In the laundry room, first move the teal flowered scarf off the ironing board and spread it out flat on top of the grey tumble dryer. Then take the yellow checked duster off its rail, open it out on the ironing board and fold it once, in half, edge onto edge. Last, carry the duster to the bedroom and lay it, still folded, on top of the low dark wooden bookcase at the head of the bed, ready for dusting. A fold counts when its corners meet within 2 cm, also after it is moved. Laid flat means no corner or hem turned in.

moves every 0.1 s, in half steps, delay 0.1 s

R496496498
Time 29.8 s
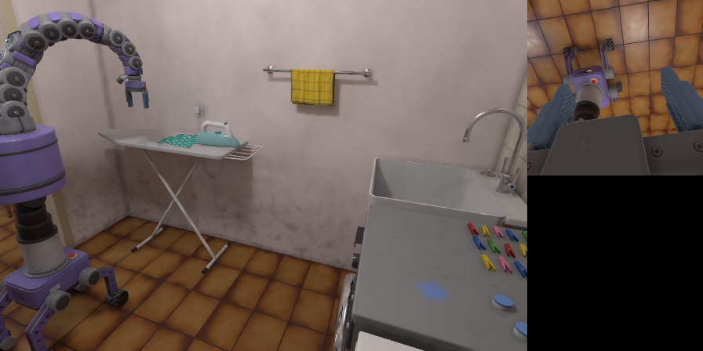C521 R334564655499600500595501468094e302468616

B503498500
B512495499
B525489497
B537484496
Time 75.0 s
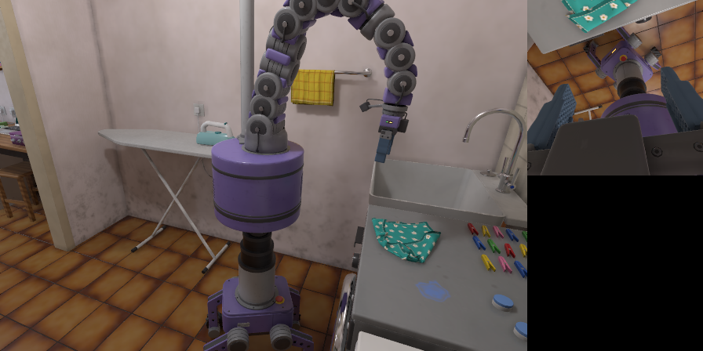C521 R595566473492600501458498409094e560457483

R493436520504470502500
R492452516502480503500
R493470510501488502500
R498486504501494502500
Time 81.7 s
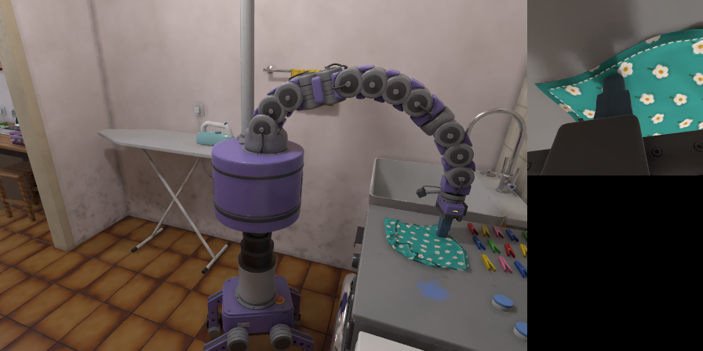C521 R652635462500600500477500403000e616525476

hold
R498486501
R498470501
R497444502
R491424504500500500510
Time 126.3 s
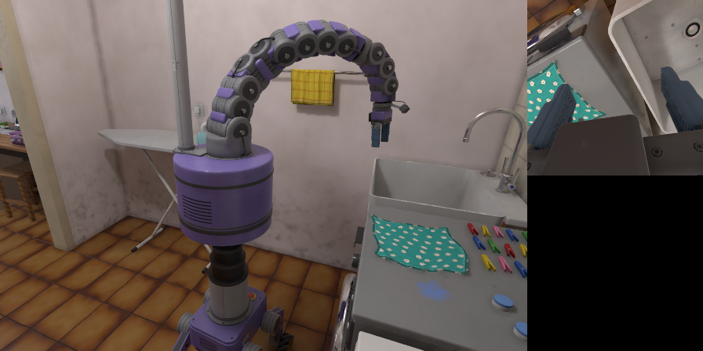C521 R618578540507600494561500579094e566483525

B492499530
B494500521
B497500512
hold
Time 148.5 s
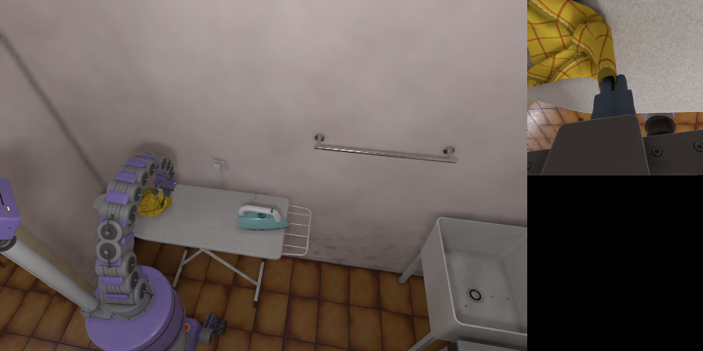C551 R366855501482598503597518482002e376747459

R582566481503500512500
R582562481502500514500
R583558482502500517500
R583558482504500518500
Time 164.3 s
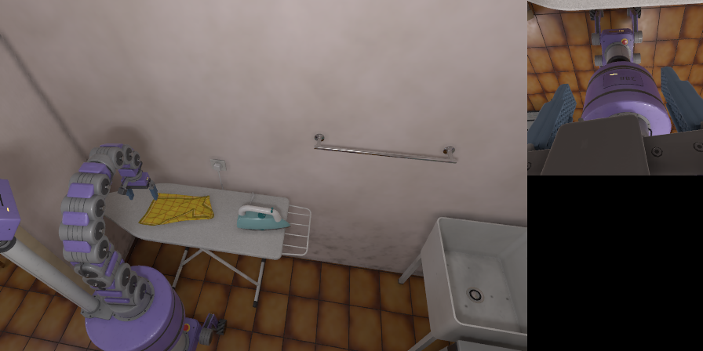C551 R366788453500600492600500496094e364701404

R535584544503498500475
R535586544504498501500
R535588544506498499475
R538588543506498499500
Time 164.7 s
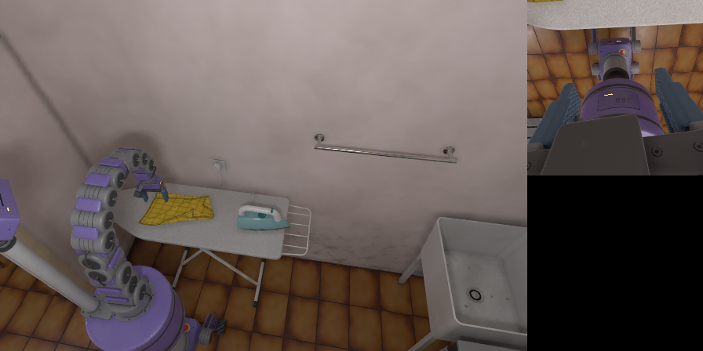C551 R373807462500600493600500497077e369710418

R536588542504500501485
R535588544506500499500
R535590544506498499492
R535588544
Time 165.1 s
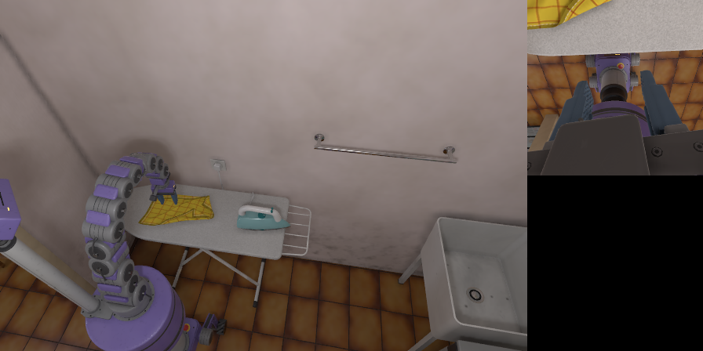C551 R381827472500600495600500497053e375721432

R535588544504498501492
R535588544506498499500
R535588544506500499492
R535586546506500499500
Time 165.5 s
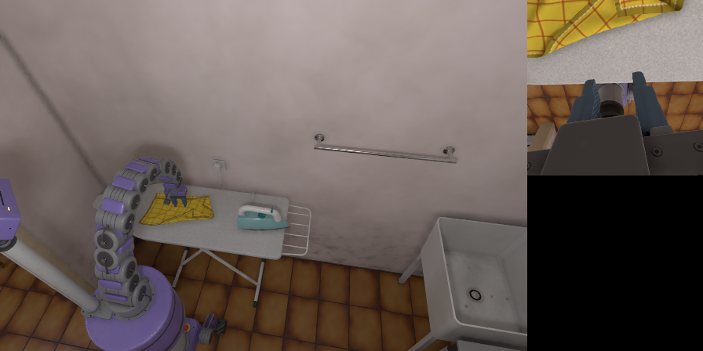C551 R388846481499600497600501499037e382736446

R535588544504498498494
R529584534504498498500
R523576530
R516566519
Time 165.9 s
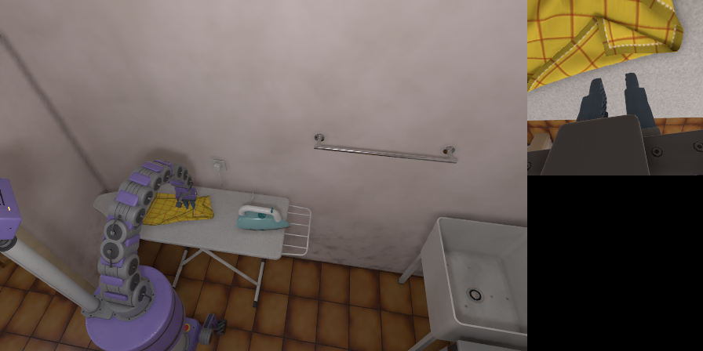C551 R395868491500600498600500500023e389756460

R508560509503500500500
R502560501
R500556500503500500500
R500544500
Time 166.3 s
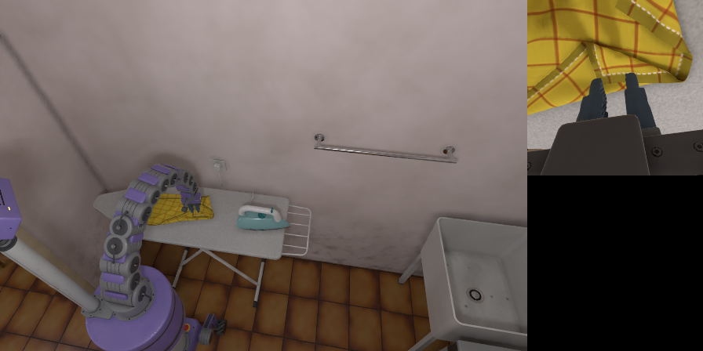C551 R397880493500600499600500500023e391765463

R500532497
R500516497
hold
hold
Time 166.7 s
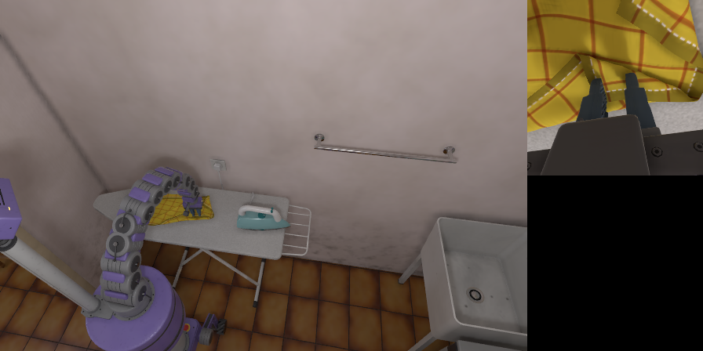C551 R397888493500600499600500500023e391771466

hold
hold
R500496500
hold
hold
R498498499
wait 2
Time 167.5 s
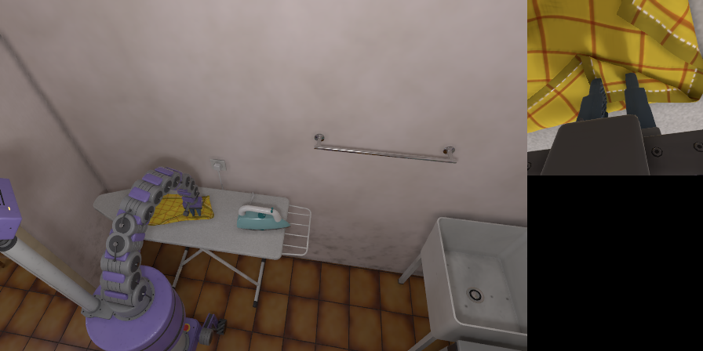C551 R397888493500600500600500500023e391771466

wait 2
R500498497
R500500497
hold
R500500500
hold
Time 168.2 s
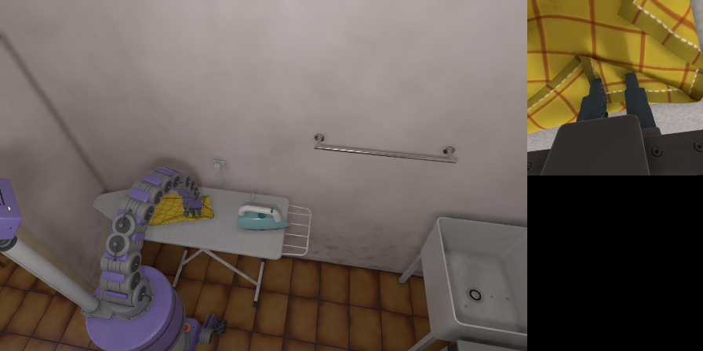C551 R397888493500600500600500500023e391772466

hold
R500498497500500500495
R500500497
hold
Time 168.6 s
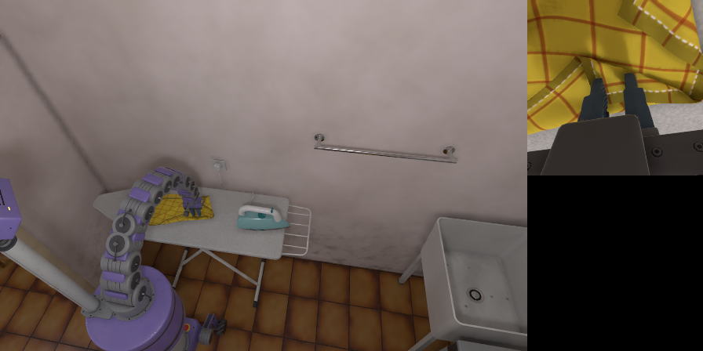C551 R397889493500600500600500500018e391772466

R501500498
R500500497500500500495
R498500499
hold
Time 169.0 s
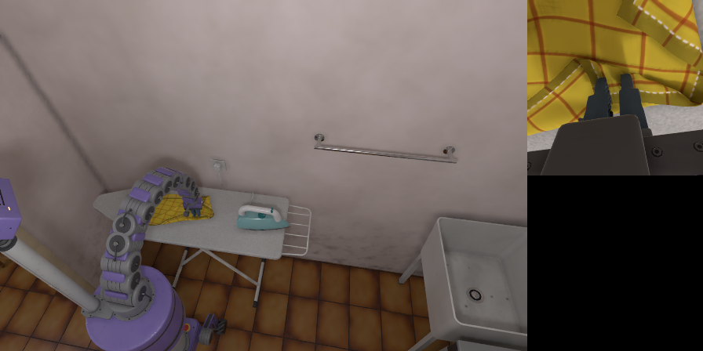C551 R397889493500600500600500500014e391772466

hold
R501500498502500501496
hold
hold
hold
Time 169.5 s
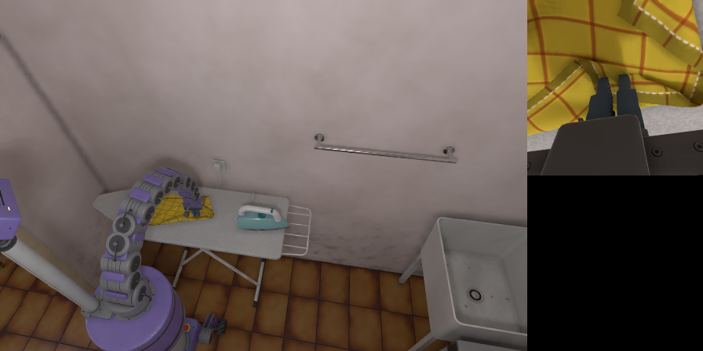C551 R397889493499600500600501500009e391772466

R500500497500500500497
hold
R498500499500500500504
hold
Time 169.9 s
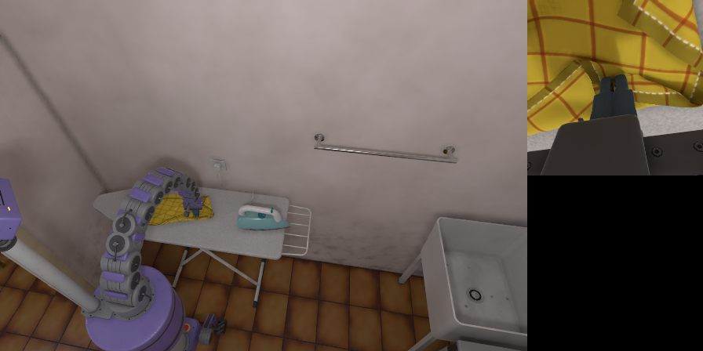C551 R397889493499600500600501500003e391773466

R500498497500500500495
hold
R501500498
hold
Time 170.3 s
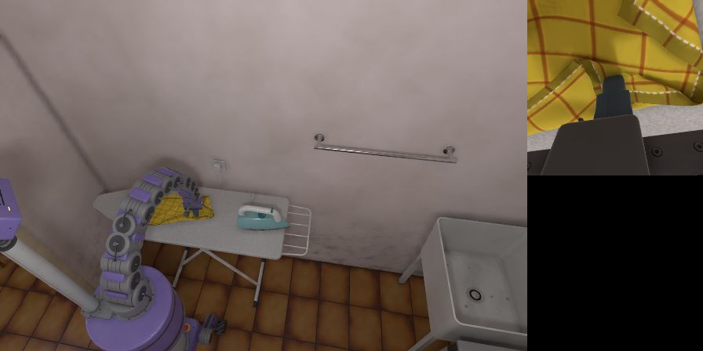C551 R397889493499600500600501500000e391772466

hold
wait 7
R500500497501498498500
R499498494501496498500
R498498489498490499500
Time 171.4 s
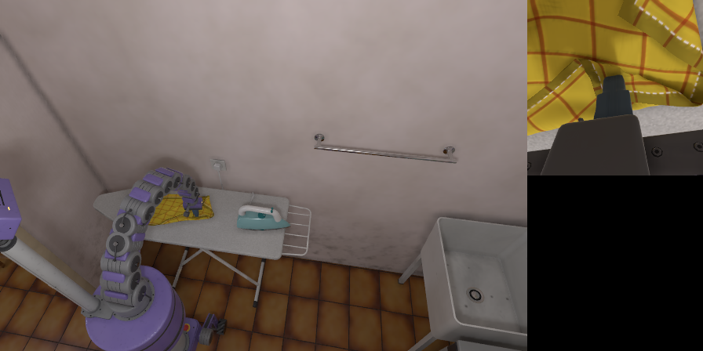C551 R397889493500600500600500501000e391772466

R499500482498482499500
R498498476500474500500
R499498472500470500500
R499498472500468497500
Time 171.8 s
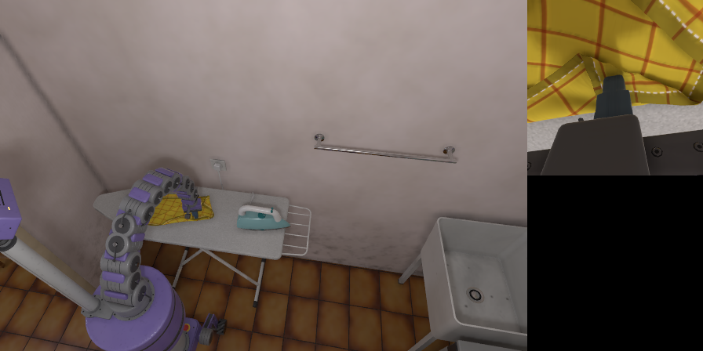C551 R396889490500600500599500515000e391771464

R500498473500468497500
R502500471500468500500
R502500474499472502500
R502498481499480502500
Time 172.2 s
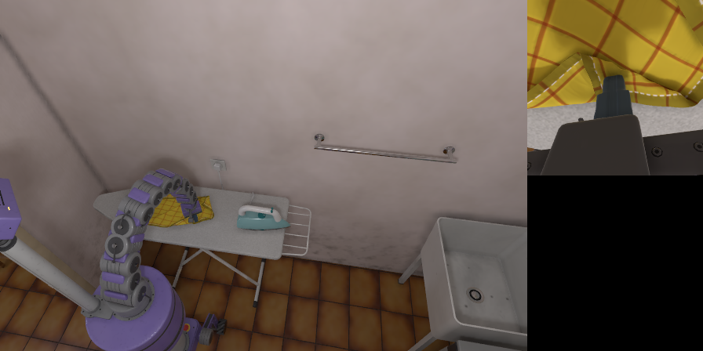C551 R396889484501600501592499538000e392770461

R502498487500486500500
R502498491500492500500
hold
hold
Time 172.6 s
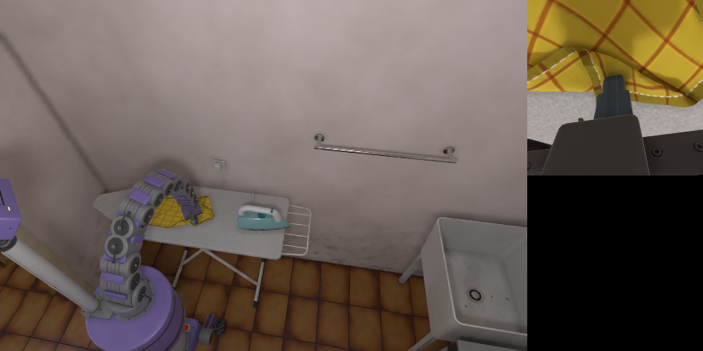C551 R397889482500600500589500547000e394770460

hold
R501498496498496499500
R502498491498490499500
R504498485500482500500
R507500478500476500500
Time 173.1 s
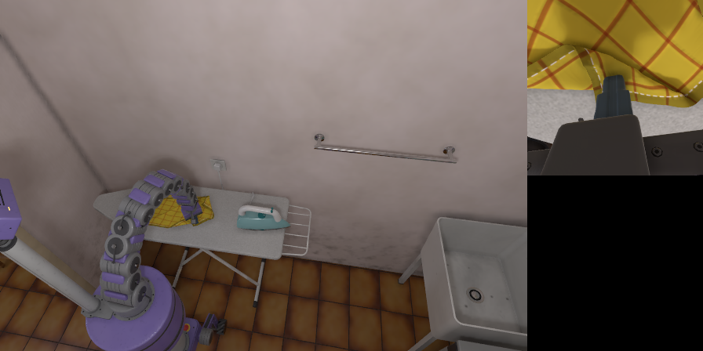C551 R397889481501600500587500550000e394770460

R510500473500470500500
R512498471500466500500
R513498472500464500500
R516498475500464500500
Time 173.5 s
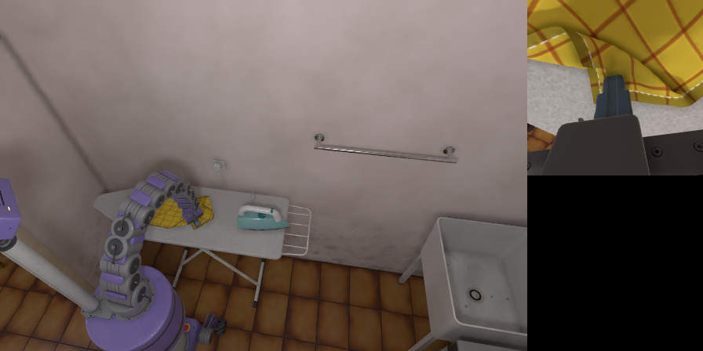C551 R399889476500600500574500567000e397769456

R519498474498464499500
R519500474498464499500
R519500474500464500500
R521500476499464502500
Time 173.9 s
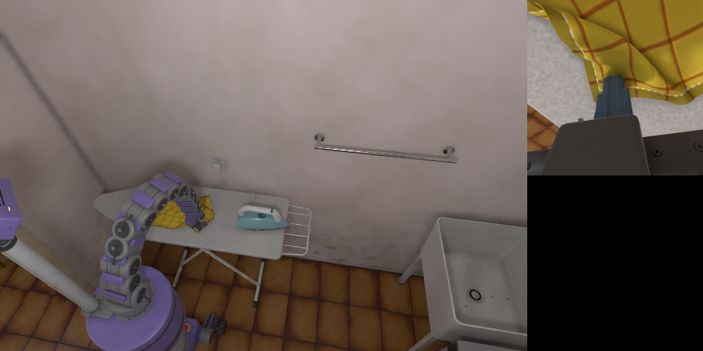C551 R403890471501600500553500585000e402769453

R522500477497466500500
R524498478498466499500
R523500482500468500500
R522500484500472500500
